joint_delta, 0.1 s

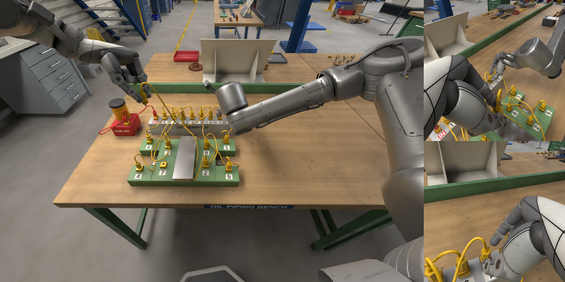R joints 88 54 -100 120 37 -80 159, 695 -139 116, 40 30 -87, 64 -77 3, 13, tips 15 30 134, 16 71 136, 7 47 83, -11 43 71. L joints 89 75 -63 120 122 -51 29, 536 105 313, -36 -37 -86, -72 70 0, 2, tips 16 -36 135, 17 -60 137, 7 -49 68, -11 -47 60. Torso joints 685. Base. Head -9 46. Camera 136 -10 535, 69 -11 -72, -15 -99 0

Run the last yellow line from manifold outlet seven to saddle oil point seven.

R521533512529533498466501t500500500i500500500m500501500r500500499 L500501500501500500500498t495477492i504521492m500500500r500500500 B500500500
